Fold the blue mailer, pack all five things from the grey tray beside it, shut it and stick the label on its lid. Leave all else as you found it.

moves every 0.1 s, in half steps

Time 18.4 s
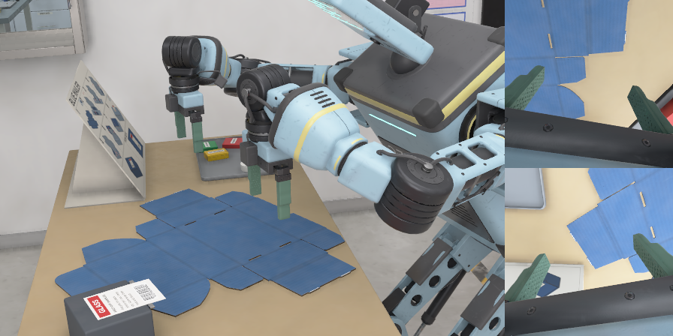C521 R457638647500600500541500409110e488616710 L502633545499600500541501409110e558612503

hold
R500496500 L500496500
R500484500e502486499 L500484500e501486502
R500470500e504472500 L500470500e503470503
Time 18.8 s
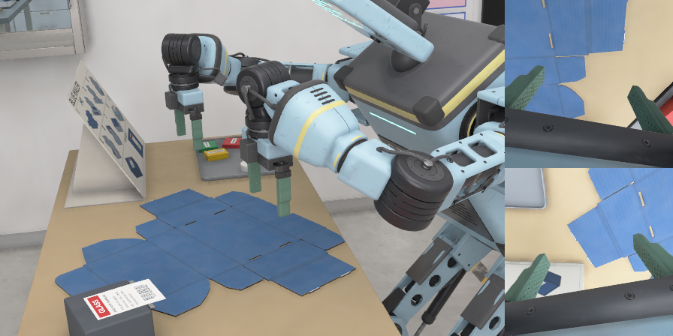C521 R457636647500600500541499409110e488615710 L502631545499600500541501409110e558611503

R500460500e504458500 L500458500e506458504
R502452499e504452499 L501452502e504452505
R500444500e503454497 L501446502498500501500e502452506
R500452500499500503500e503460497 L500452500e502460506
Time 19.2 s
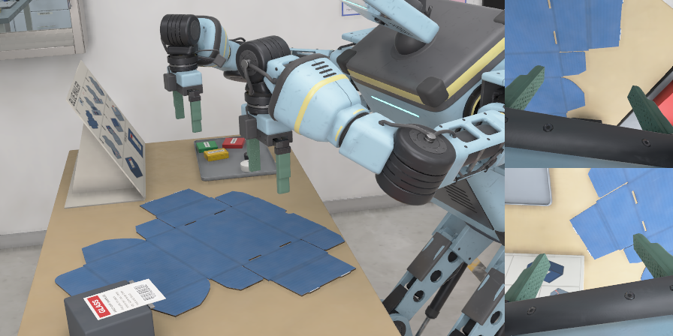C521 R457626647500600499541499409110e489605709 L502621546499600500541500409110e558600504

R500456500e504460499 L500456500e504460505
R500460500e504458499 L500460500e506458504
R500458500e504458499 L500460500e506458504
R500462500e504460499 L500462500501500502500e506460504
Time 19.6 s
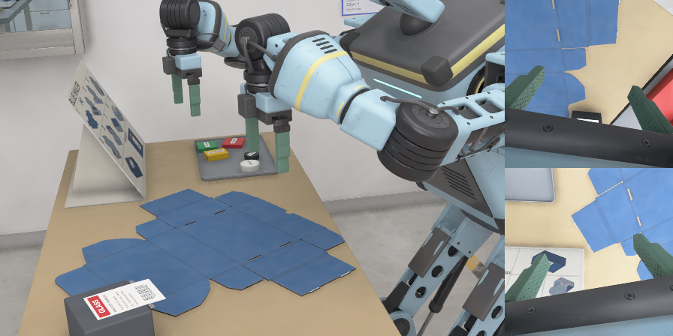C521 R457616647499600499541499409110e490596709 L502611546498600499541500409110e559591505

R500458500e505458496 L500458500e506460504
R500454500e505454496 L499452498e505456507
R500458500e506456498 L500456500e505456507
R500462500e506462498 L500462500e505462507
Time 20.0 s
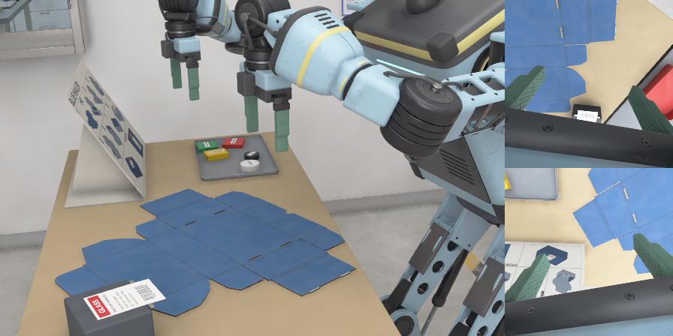C521 R457607647499600499541499409110e491587709 L502601546498600500541501409110e560582507

R500464500e507464495 L500466500e506464509
R500464500e509462496 L500464500e508462510
R500470500e510458498 L500470500e510462509
R500486500501500497500e510470498 L500486500501500497500e507474508
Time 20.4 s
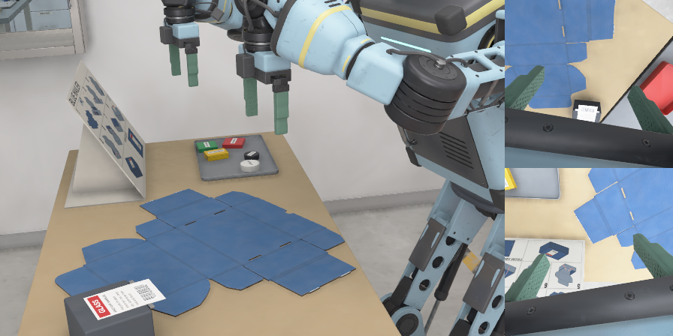C521 R457599647499600499541499409110e493579708 L502594546498600500541501409110e562574508

R498502501 L500502500
L497506499
hold
hold
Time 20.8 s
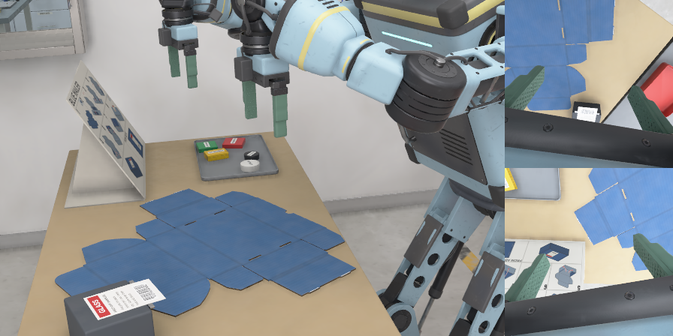C521 R457601647500600500541499409110e493578708 L502596545499600500541501409110e562573509

hold
hold
B500498502
B501493505
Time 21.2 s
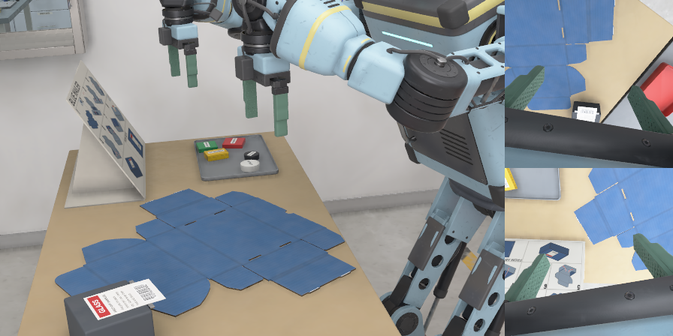C521 R457600647500600500542500409110e493577708 L502595545499600500541501409110e562573509

B501488508
B501483511
B502479514
B503474518
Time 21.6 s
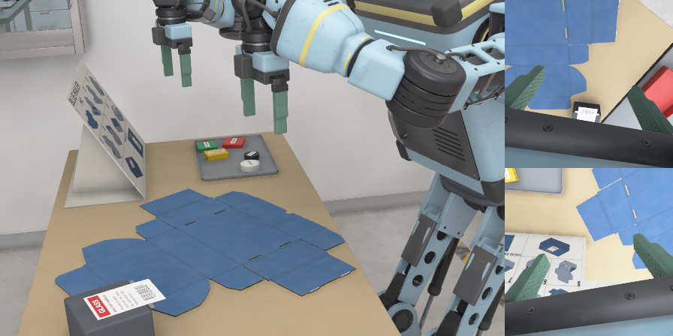C521 R453600648500600500545500411110e487577710 L502595548499600500544501410110e563573513

B503471520
B503468522
B503466523
B503464525
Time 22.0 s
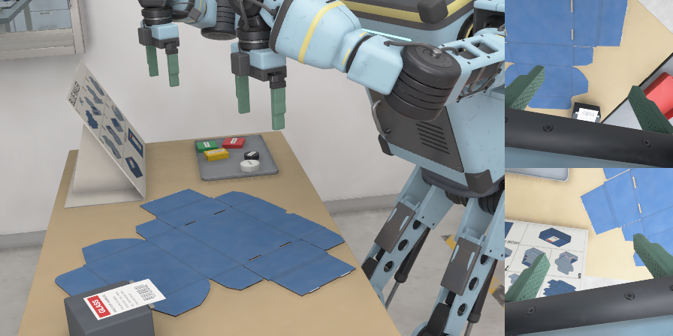C521 R444600650500600500551499414110e475577714 L500595554499600500550501414110e563573522

R500500500 B504463526
B504463526
B504463525
B503464525
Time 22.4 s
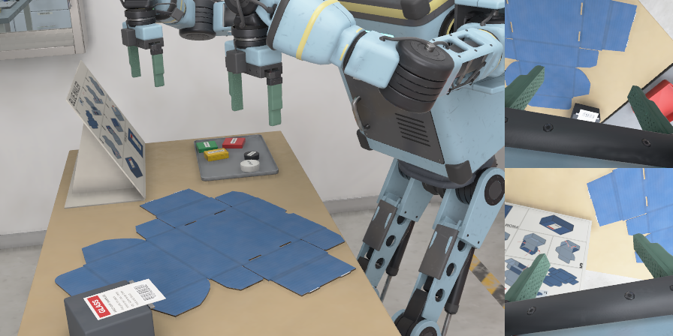C521 R435600651500600500557499418110e461577717 L498595559499600500557501418110e563573533

B503465524
B503468523
B503470521
B503474518
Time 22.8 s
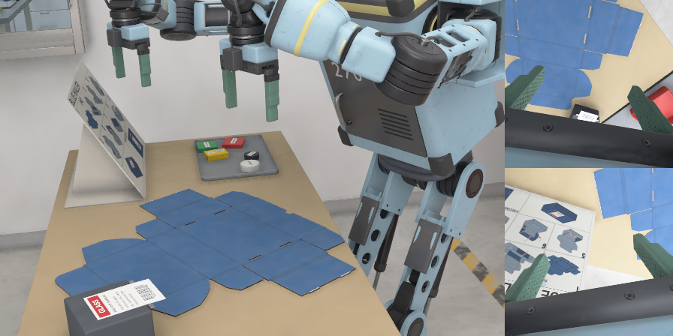C521 R428600651500600500562499422110e448577719 L496595563499600500562501421110e563573542

B502478515
B502482512
B501486509
B501492506
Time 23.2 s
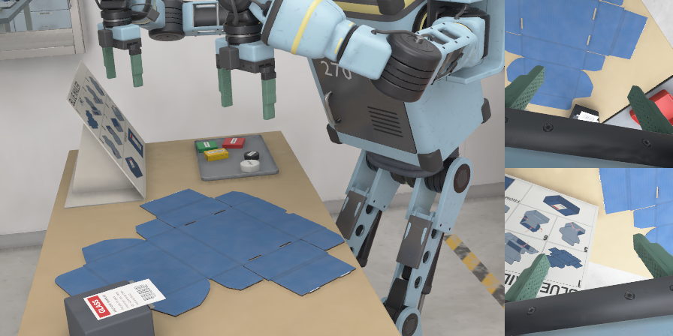C521 R422600651501600500565499424110e441577720 L494595566499600500565501424110e562573548

B500497503
hold
hold
hold
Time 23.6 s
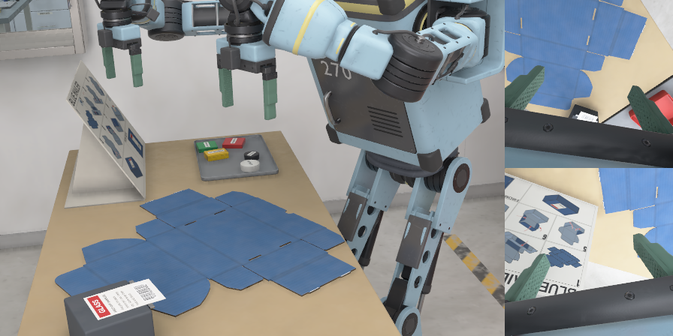C521 R423600651500600500565499424110e440577719 L495595566499600500565501424110e562573548

hold
hold
hold
hold
R511514500500500500493e500498511 L509514501500500500494e514498492
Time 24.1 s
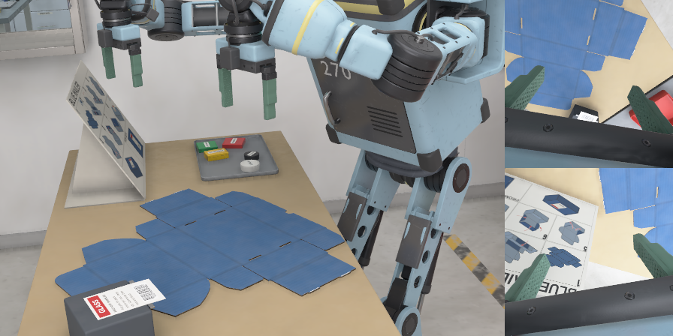C521 R423600651500600500565499424110e440577719 L494595566499600500565501424110e562573548

R523530499500500500480e502496521 L520530503500500500481e528498485
R539546500e502496527 L534548504e544500476
R549556500500500500485e503498529 L545562504500500500481e556498472
R556568502e503512525 L553576505e562500472
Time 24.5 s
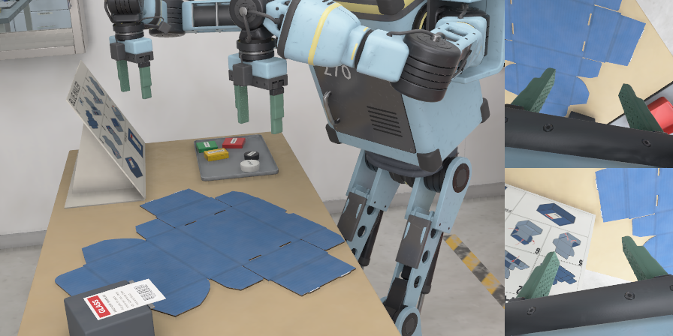C521 R430610651500600500565500424076e440577725 L501605567499600499565500424077e571573544

R560572500500500500484e503524518 L556578506502500499483e560512477
R562576499e503530514 L557580508
R562576499499502498483 L555582509502500499483
R562576499 L555580509
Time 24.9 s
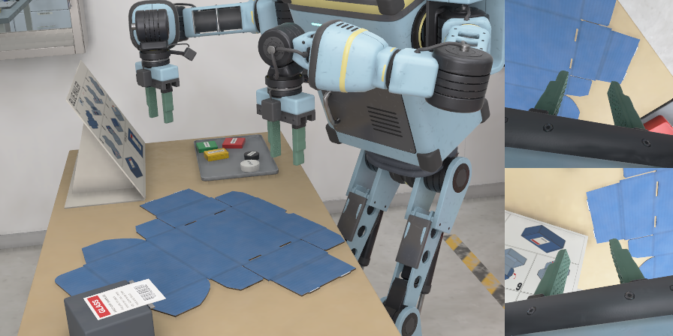C521 R441623651500600500565500424053e441583728 L511620568499600500565501424053e584578539

R562576499500500500483 L556580506499500498483
R565576501 L556582506
R563574501500500500485 L554580507500500500483
R562574499 L557582508
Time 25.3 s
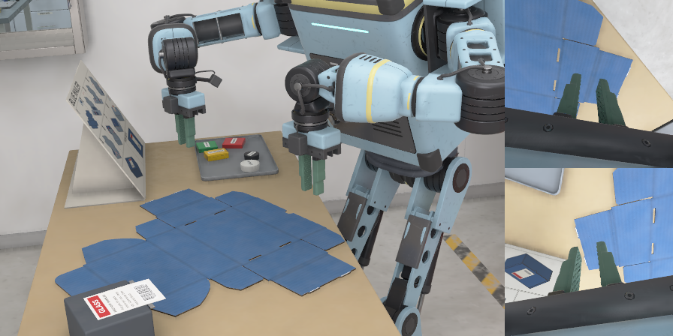C521 R457642651500600500565500424015e442591727 L524640570500600499565500424015e594587538

R558570499500500500492e504532488 L557578508502502499492e551526499
R551562499e506528487 L548568507
R543552500499500498495e506526489 L538556504500500500495
R532538500 L527538502
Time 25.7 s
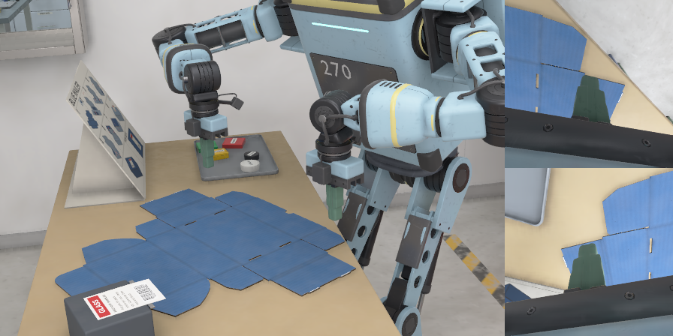C521 R468655651500600500565500424000e443597725 L535655572500600500564500423000e604592538

R520526501500500500500 L516524502
R509510501 L507510502
hold
R500500500
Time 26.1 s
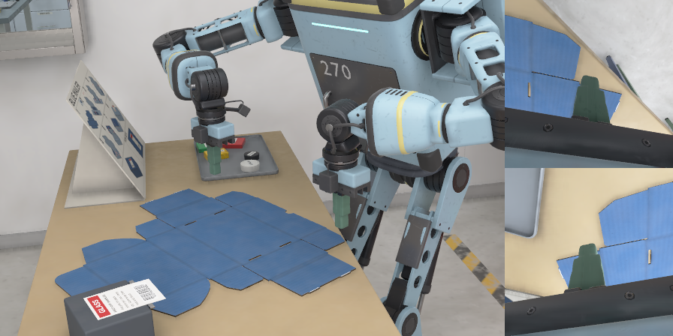C521 R471659651500600500565500424000e444599724 L537658572500600500564500424000e606593538

hold
R500504500 L500504500
R499520498 L499520498
R499540496 L497540497
R500552496 L497552497
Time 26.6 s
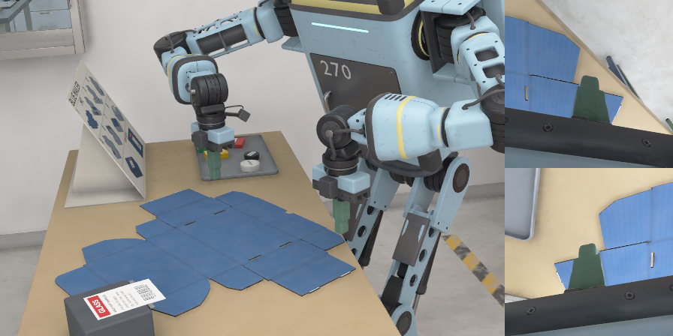C521 R471663651500600500565500424000e444601723 L537662571500600500564500424000e605595539

R500552496 L497552497
R502538495 L496538501
R504524494 L493522505
R509510490 L491510510
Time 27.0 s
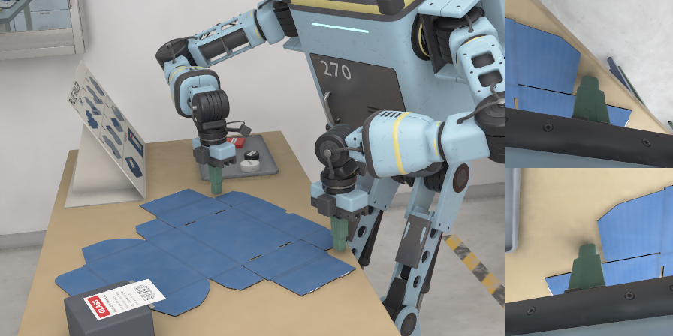C521 R471671650500600500565500424000e446606722 L536670571500600500564500424000e604600540

R512502487 L490502513
R510494487497500497500 L491494510503500503500
R505488491493502494500 L494486507506500504500
R508478493491500493500 L493476509509500507500
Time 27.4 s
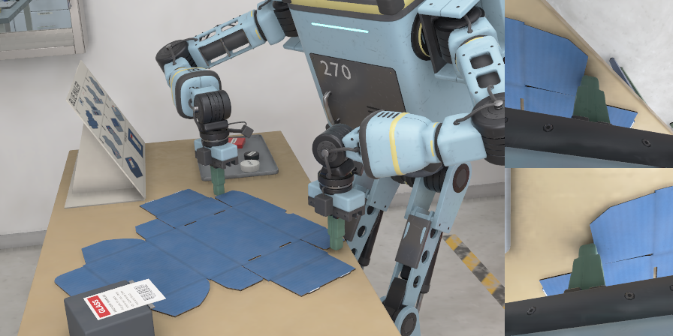C521 R473671648501600499564498423000e446606721 L534670573499600501565502424000e603600540

R510470492488500492500 L492470512513502510500
R510464487487500490500 L488464513513502512500
R511466485487500490500e494482513 L489466515513500510500
R506476493491498493500 L494476507509500507500
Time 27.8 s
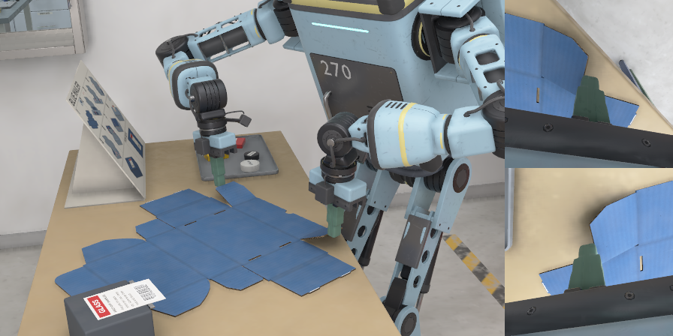C521 R474664647507599491563489423000e445603725 L533663575493599509564511424000e607597539

R497490503 L505494496
R488516513503500501500 L511516485497500499500e510496498
R486536518506500504500 L515536483494500496500e504502500
R490542513 L508542488494500496500
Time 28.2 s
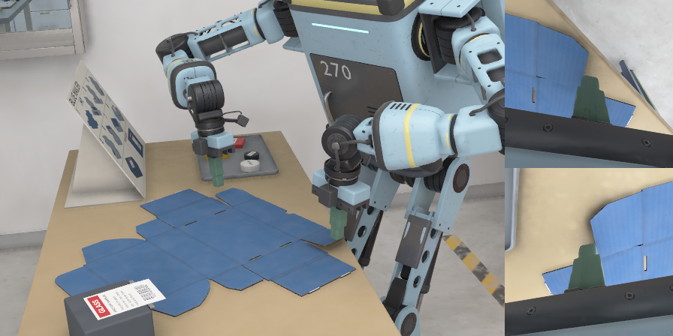C521 R472667649507599492564489424000e445603727 L535666572493599508564511424000e609597539

R497532503503500503500 L503534497497500497500
R505520496501500502500 L498520505
R507506491497500499500 L493506509503500503500
R506498489491500493500 L491498510510500509500
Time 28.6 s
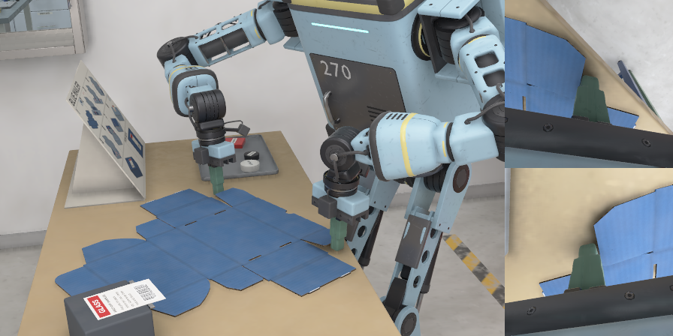C521 R472672648506600493564491424000e446605726 L535671573494600507564509424000e608599540

R509494490484500487500 L493494509516500513500
R511486489477500481500 L491486510523500519500
R513480489472500477500 L491480514528500521500
R517474483472500477500 L484474519528500523500
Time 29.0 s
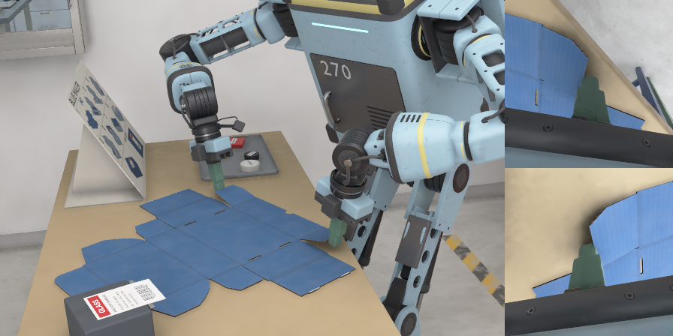C521 R473669647518596478562471427000e447604734 L533668574482596522561529427000e615598540

R523472476474500478500 L480472525526500522500
R531470464480500482500 L470470538520500518500
R535474458490500491500 L465472544
R533474457501500504500 L466474539497500497500
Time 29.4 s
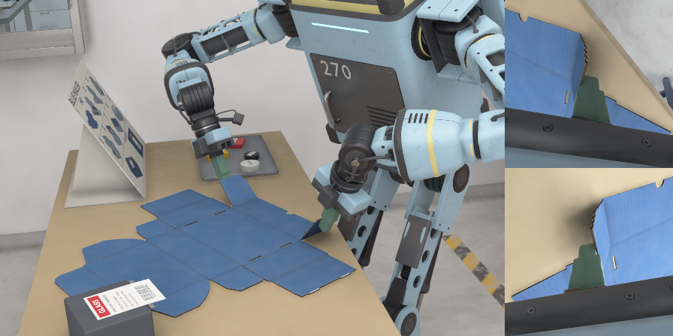C521 R479663641529589466557455432000e447605735 L528662581471589535557545431000e617599540

R532480460513500512500e485502422 L467482537485500489500e427500494
R533494459516500513500 L466494539484500487500e418502498
R533506457513500512500 L465506542487500488500
R533520459516500513500 L467518541484500487500
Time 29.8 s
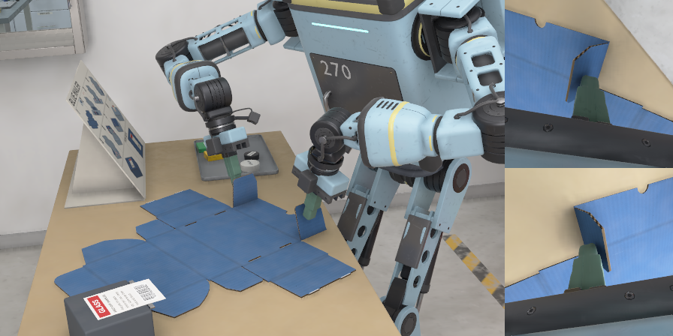C521 R486661632521594474561466428000e446606718 L521660589479594526560533428000e600600540

R529530465519500516500 L471528535481500484500
R523534472519500516500 L478534526479500485500
R516534481518500514500 L484536519482500486500
R509528490513500512500 L492528512487500490500
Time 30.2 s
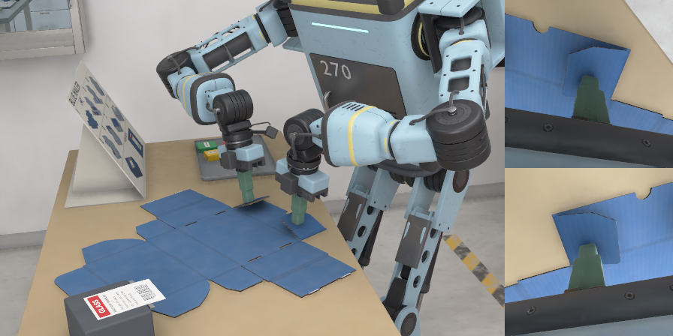C521 R491667626512598487563482425000e449610700 L516666595489598513563517424000e583604544

R502520495507500508500 L498518505491500493500
L501510502
R500506500
R500506500500500500500
hold
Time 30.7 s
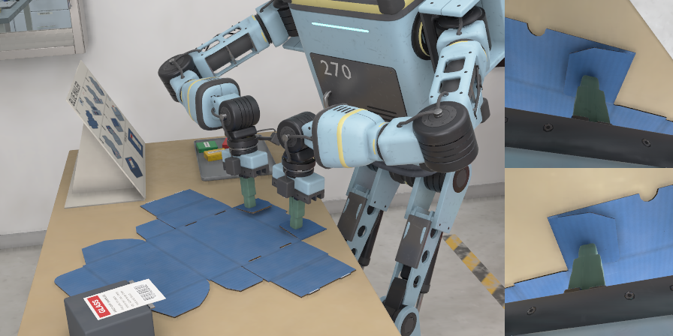C521 R492670625507599492564489424000e450611697 L515669596493599507564510424000e580605546

hold
R495482504 L505480496
R491456510 L506454489
R479428512500500500500 L508428476500500500500e514454480
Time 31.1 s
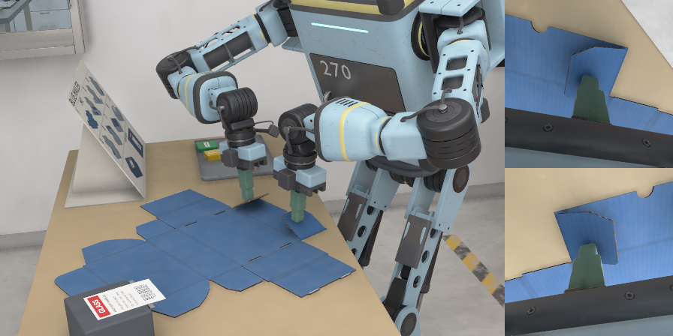C521 R490664626507599492564489424000e449609698 L516663594493599508564510424000e581603544

R467418515503500501500e477448513 L507416463499500498500
R438426507505500502500 L495426438497500497500
R414448499506500504500 L484450416493500494500
R397472495509500505500 L475472402493500492500
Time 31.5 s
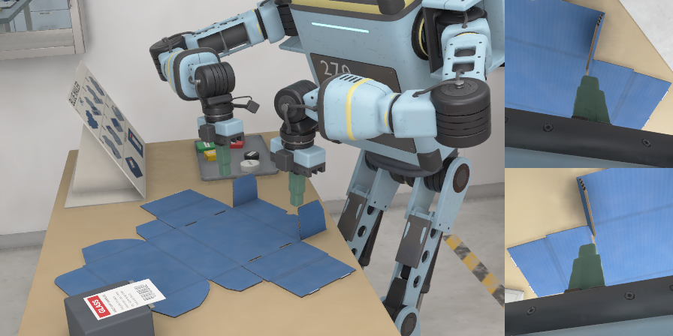C521 R476650627504600495564494424000e444599702 L515649580496600504564506423000e584592541

R391484491509500507500 L468484396493500494500
R392498487507500506500 L466500395494500496500
R393514484504500505500 L466514395494500496500
R398532482 L465532404e481502505
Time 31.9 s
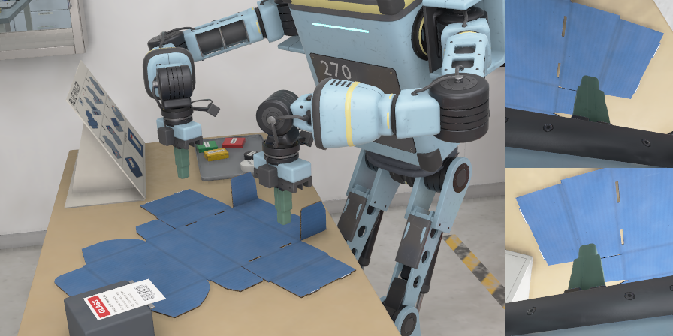C521 R453651624501600500564499423000e443595702 L508650557500600501564501423000e583590540

R405544481501500502500e504504483 L462546409497500499500e476508509
R407552481e506508476 L462554414e468516512
R412552479e509512469 L464554419
R431550484 L472548438
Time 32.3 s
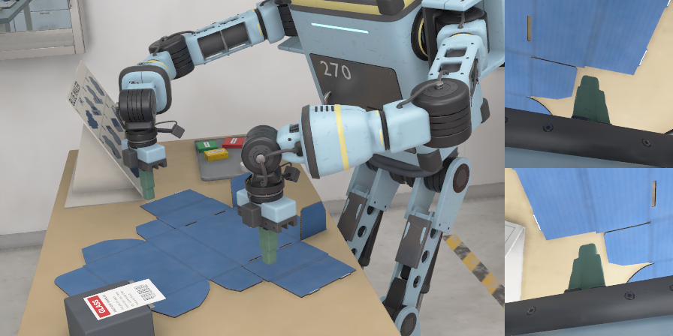C521 R433661620501600500564499423000e445597697 L500660540501600501564500423000e577593543

R453538488 L479536457
R476524494 L489524478
hold
hold
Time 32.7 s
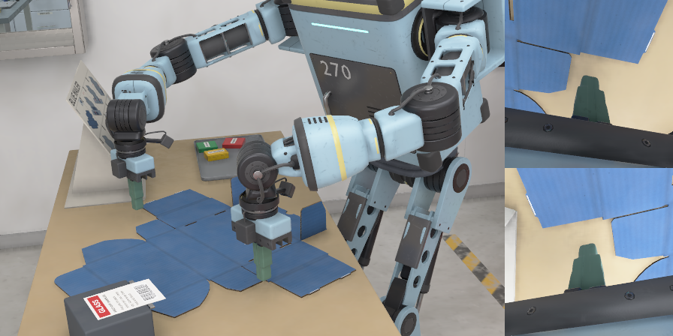C521 R429665619501600500564500423000e446599694 L498664535500600500564500423000e573595545

R502500499501500502500
L500502500
hold
hold
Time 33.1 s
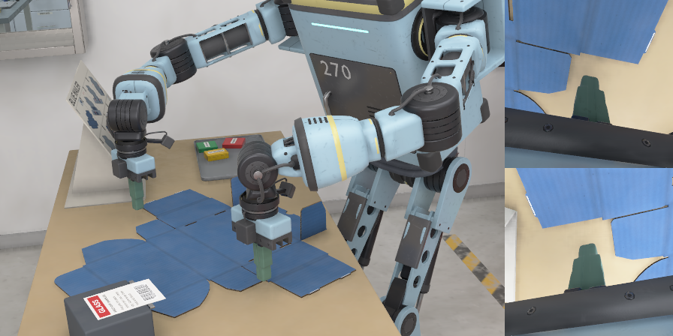C521 R429665619500600500564500423000e446599694 L498665535500600500564500423000e573595545

R508512493 L497512503
R515524488 L492524507
R515530488 L493528509
R509524490 L494524507
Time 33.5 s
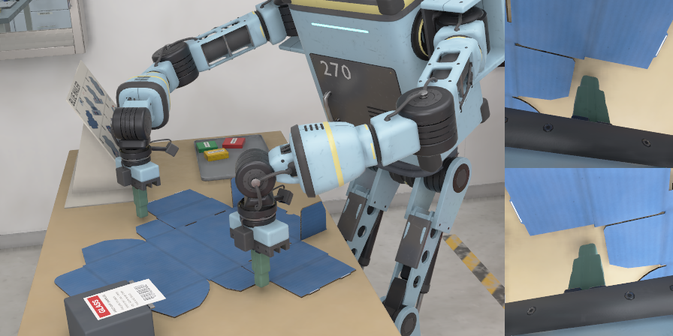C521 R431670617500600500564500423000e447601692 L497669537500600500564500423000e572597546

R507518491 L496518506
R507512491 L494512507
R509506490 L491508510
R510502487 L490502513
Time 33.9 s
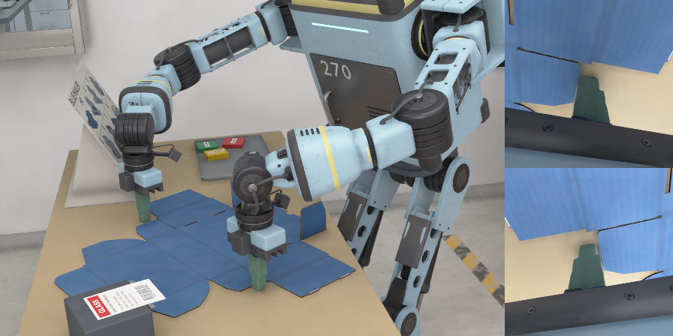C521 R433672615500600500564501423000e448602690 L496671538500600500564500423000e570599548

R510496487497500497500 L492494512503500503500
R507488491493500494500 L494486507507500506500
R507478491488500492500 L492478507509500507500
R509470490487500490500 L491470510510502509500
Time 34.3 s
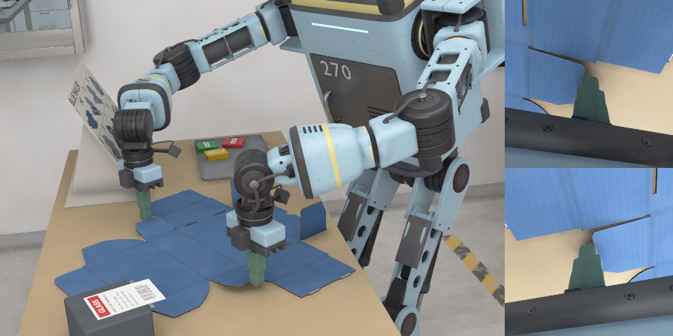C521 R434670614503600497564496423000e448602691 L495669539498600503564504424000e571598547

R510464487487500490500 L489466515513502510500
R512464487488500492500 L489466515513500510500
R508476493491500493500 L495476509509500507500
R497492503497500497500 L503492497
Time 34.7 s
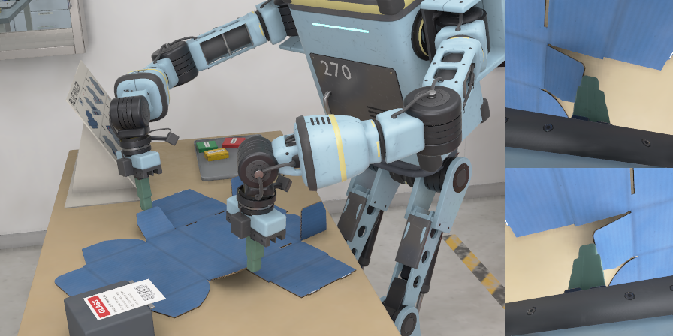C521 R435663613508599490563487424000e447601694 L494663541492599510564513424000e574597545

R488518513503500501500e498498507 L511516485497500499500
R486536518506500504500 L514536482494500496500
R490542513506500504500 L511542489494500496500
R497534503 L503536497497500497500e491508506
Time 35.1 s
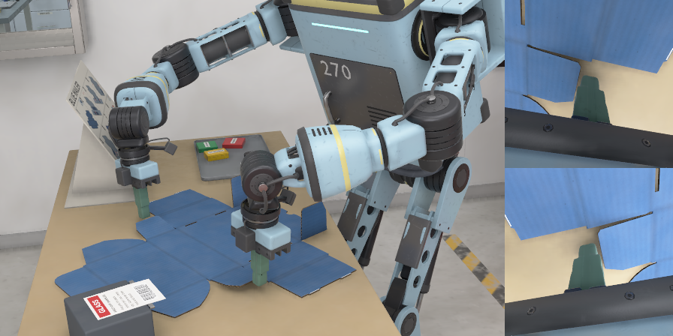C521 R433669615506600493563490423000e447602694 L496668538494600508564510424000e574599546

R504520494 L495520504500500500500
R508508493497500499500 L491506510503500503500
R509498490491500493500 L491498510509500507500
R509494490484500487500 L493494509516500513500
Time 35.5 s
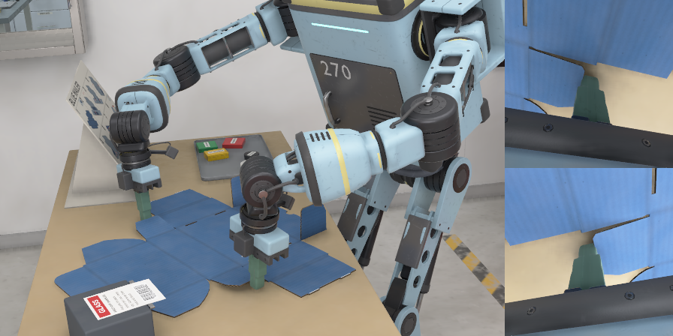C521 R434672614509599489563485424000e448604694 L495671539491599512563515424000e573600546

R508486488477500481500 L493486509523500519500
R512478487472498477500 L491480514526500522500
R516474481472500477500 L484474519528500523500
R522472474472500479500 L478472526526500522500
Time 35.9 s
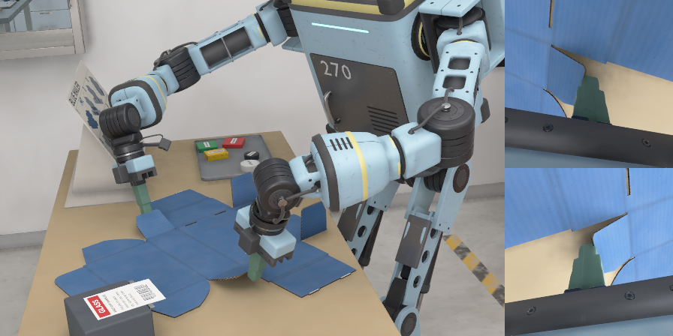C521 R435667612524593471559462428000e447606700 L493666541476593529559538429000e579602545

R531470464479500485500 L471470537519500516500
R536474456 L464474546512502508500
R533474457503500503500e501482463 L465476542497500497500
R532482460515500511500 L468482538485500489500
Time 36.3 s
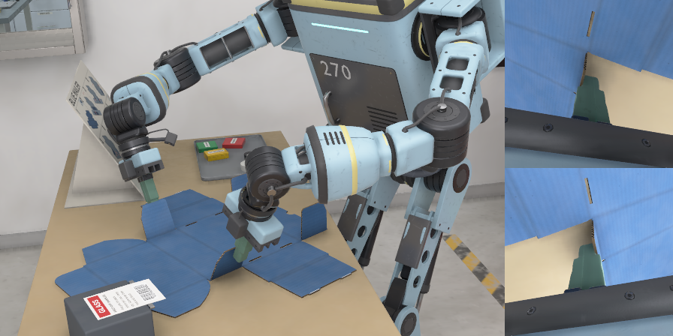C521 R442661603527591468558458430000e447606697 L486660550473591532558542430000e577602546

R533492459516500513500 L467492541484500487500e451476513
R535506456513500512500 L465506544487500488500
R533520459516500513500 L466520539484500487500
R530528462519500516500 L471528535479500485500
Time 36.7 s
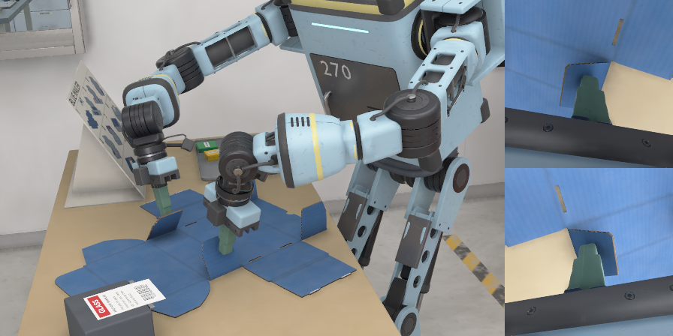C521 R450663595517596480562473426000e451603684 L479662559483596521562527426000e566599550

R521534472519500516500 L478534526479500485500
R514534480517500515500 L484536519482500486500
R509528490513500512500 L491530510487500488500
R504520494509500507500 L496518506491500493500
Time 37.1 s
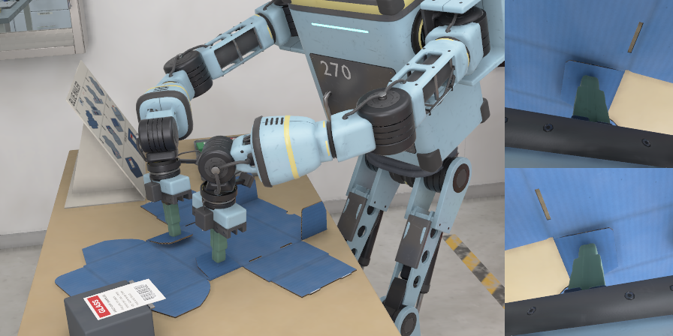C521 R453670591508599491564488424000e457603673 L476669562493599509564512424000e556600557

L500510500
R500506500
R500506500500500500500
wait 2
R497488503 L502496499
